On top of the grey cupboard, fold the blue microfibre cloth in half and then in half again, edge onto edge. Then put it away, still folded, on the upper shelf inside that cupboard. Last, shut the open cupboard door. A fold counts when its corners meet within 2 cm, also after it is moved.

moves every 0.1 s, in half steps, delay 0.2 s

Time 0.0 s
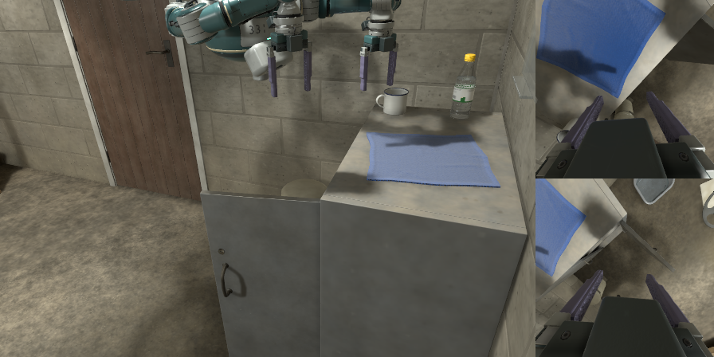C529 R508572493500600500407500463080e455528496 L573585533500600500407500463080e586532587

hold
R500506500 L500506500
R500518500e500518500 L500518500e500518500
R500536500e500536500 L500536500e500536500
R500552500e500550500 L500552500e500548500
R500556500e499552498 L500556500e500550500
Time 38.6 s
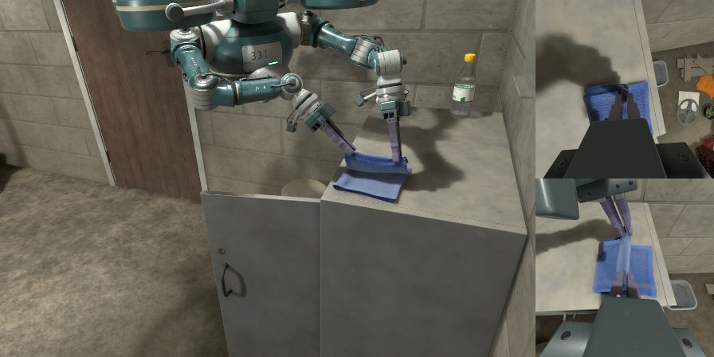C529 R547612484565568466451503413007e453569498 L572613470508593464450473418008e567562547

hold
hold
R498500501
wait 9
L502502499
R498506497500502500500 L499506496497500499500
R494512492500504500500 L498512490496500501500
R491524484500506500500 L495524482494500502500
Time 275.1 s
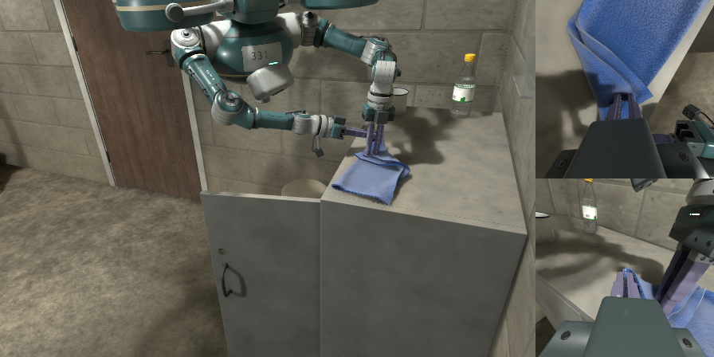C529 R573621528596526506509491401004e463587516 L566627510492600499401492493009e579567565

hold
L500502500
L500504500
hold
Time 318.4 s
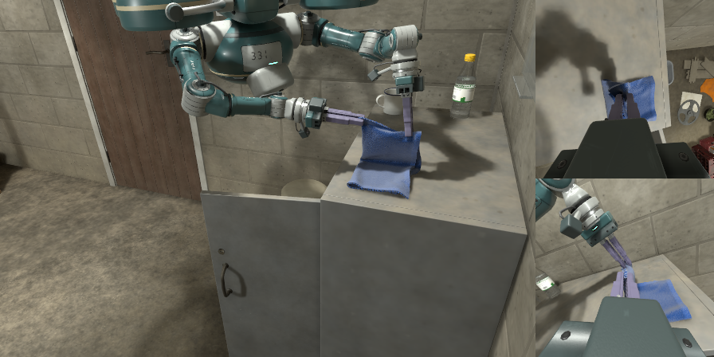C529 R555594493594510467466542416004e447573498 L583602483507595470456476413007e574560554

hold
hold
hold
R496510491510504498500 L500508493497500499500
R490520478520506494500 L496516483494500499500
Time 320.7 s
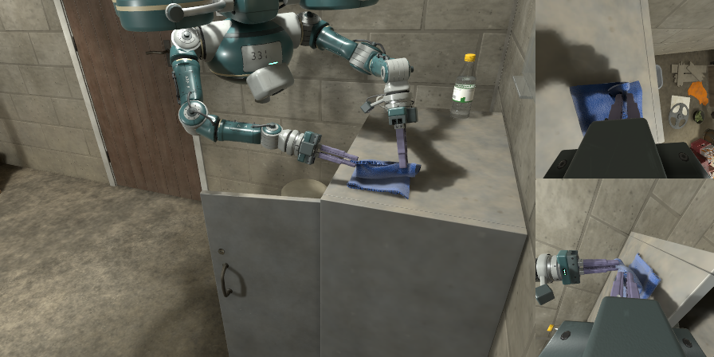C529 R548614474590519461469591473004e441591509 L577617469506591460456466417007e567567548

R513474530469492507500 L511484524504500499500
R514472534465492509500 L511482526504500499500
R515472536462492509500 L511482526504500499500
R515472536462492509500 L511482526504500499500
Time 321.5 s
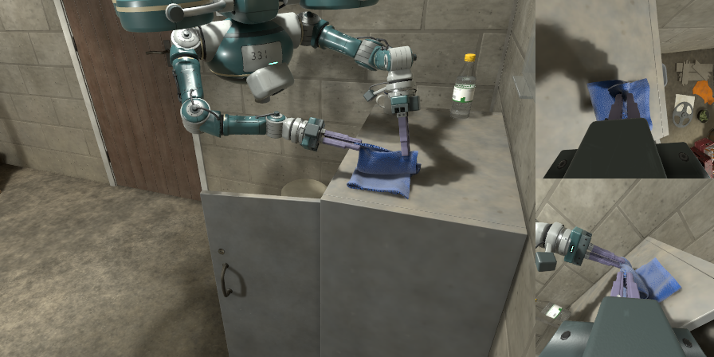C529 R552606484592513462465572440004e443589508 L580612476506593464456470415007e572565553

R517476539464490511500 L514486534507500500500
R521482548464488511500 L517486539507500500500
R523488555465486512500 L519490545507500500500
R524490556465484512500 L520492550507500500500
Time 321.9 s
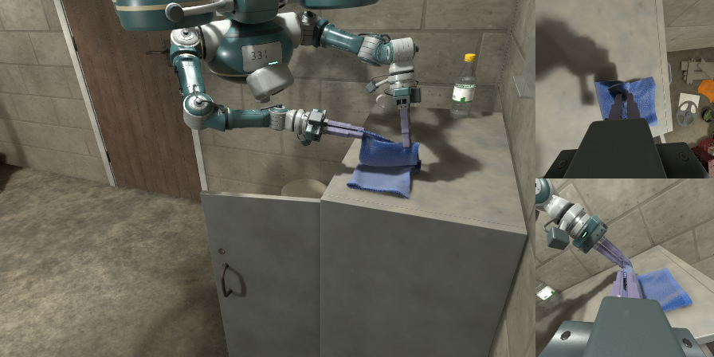C529 R555601491593511465465551422004e446584505 L582608482507594468456474414007e575563556

R524490556466484514500 L521494551506498498500
R525490558466484514500 L522494550508500497500
R525492558467482513500 L522494550509500499500
R522490553469484512500e534470496 L519490545507500500500
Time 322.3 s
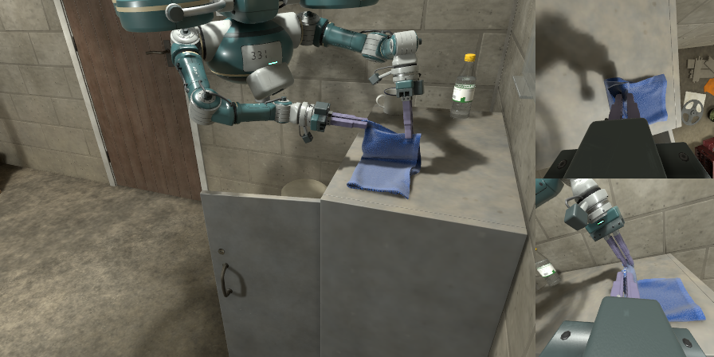C529 R560599502595511472470528409004e451581504 L586606491507596472456477413007e579562563

R512488528478492508500e523474494 L509488523
R499482498491500501500e504482492 L498486494500500500500
R487480470504506495500e486494490 L487482467497500499500
R481480455512512492500 L481482455496500501500
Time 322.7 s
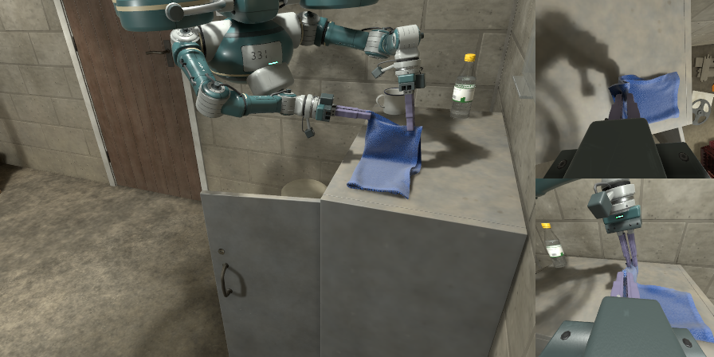C529 R564597512597513478477508403004e457575503 L589605500508597476456481412007e581561568

R478492450521514488500 L480492453494500502500
R479506452528514488500 L483504458493500500500
R479516452533514487500 L485512464493500500500
R480518453535514488500 L485512464493500500500
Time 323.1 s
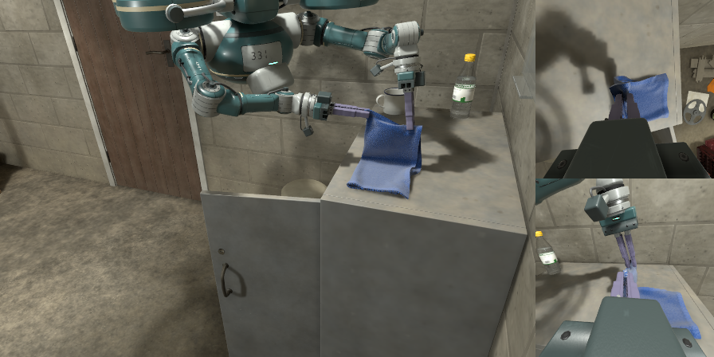C529 R561594505596511473472515405004e453575501 L586602492507596473456479413007e579560562

R480520453538514488500 L484512463
R478520454538512488500 L485514464493500500500
R479526456538512488500e478518508 L486518466493502500500
R480530458536510489500 L486524469493502500500
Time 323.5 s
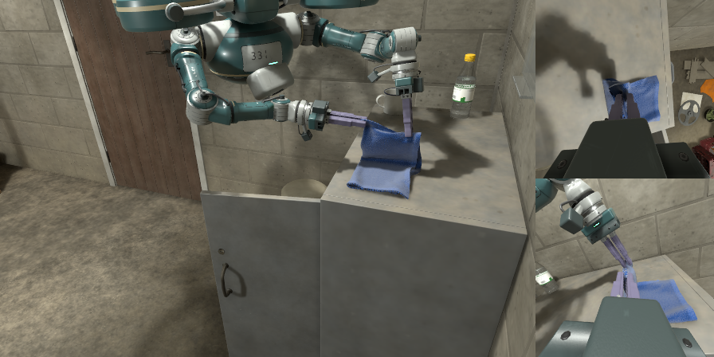C529 R557597495594510467466539414004e448581503 L583604485507595469456475413007e576561557

R483532461536510489500 L488526469493500500500
R483534461536508489500 L487524470493500500500
R484534463538510488500 L488522472494500502500
R483532465538510488500 L489524474494500502500
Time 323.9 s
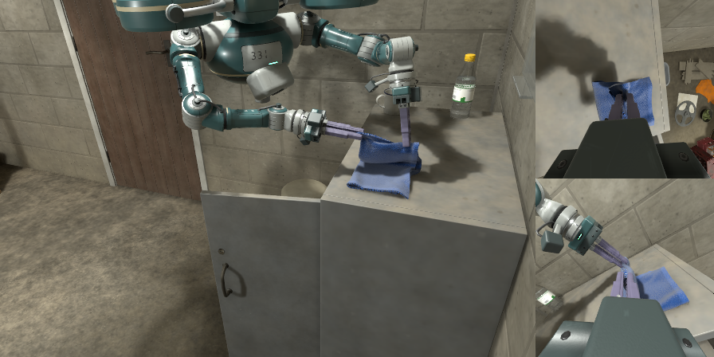C529 R554602487592512463464561429004e444585505 L581608479507594465456472415007e573563554

R487530470538508491500 L491524477494500502500
R489530474538508491500 L492522478494500502500
R490526475536508492500 L494520480
R491524480531508493500 L493516483496500501500
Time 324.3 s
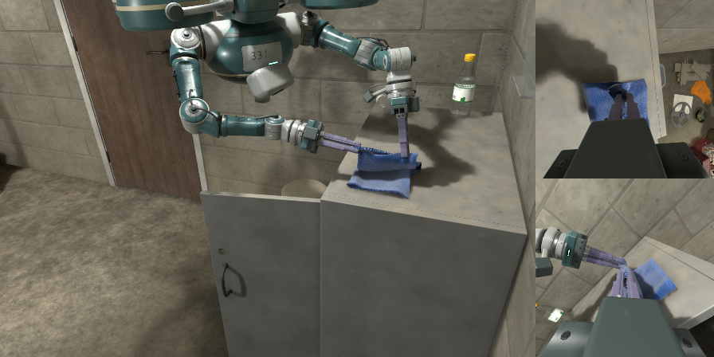C529 R551609480591515461465579449004e442589508 L578613474506592462456468416007e571565552

R494514487519504496500 L495512489
L498504494497500499500
hold
L501500502
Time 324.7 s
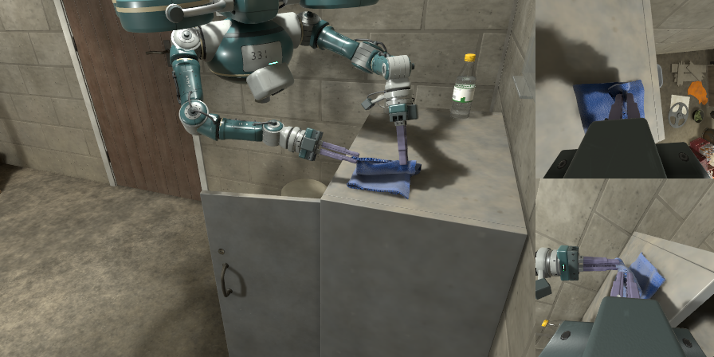C529 R549613476590519461467589468004e441591509 L577616470505591460457466417007e569567550

hold
hold
hold
R504492509490498502500 L505494507502500499500
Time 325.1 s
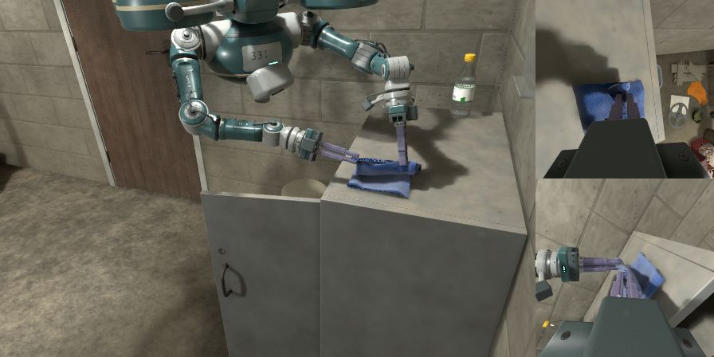C529 R549613476590519461467589468004e441590509 L577617470505591459456466417007e569567550

R508484519476496504500 L507488514504500499500
R512476528469494507500e503492493 L509482520506500498500
R513472533464492508500e504488488 L509480523506500498500
R513470533462490509500 L510480525506500498500
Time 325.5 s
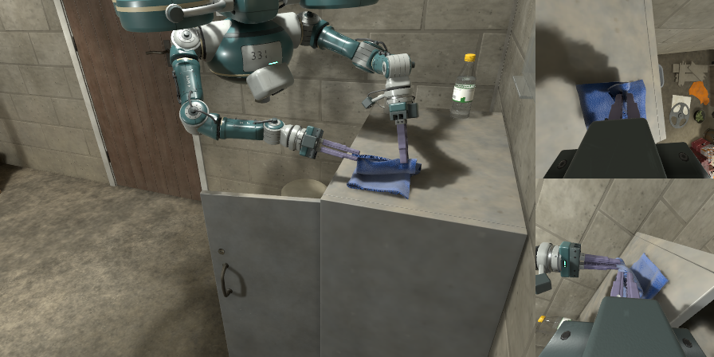C529 R550612479590517461466585459004e442590509 L578615472506592461456467416007e569566551

R514472534461490510500 L512480528506500498500
R516472537461488510500 L513482530506500498500
R518472541461488510500 L514482531504500499500
R518474541462488509500 L516484533506500501500
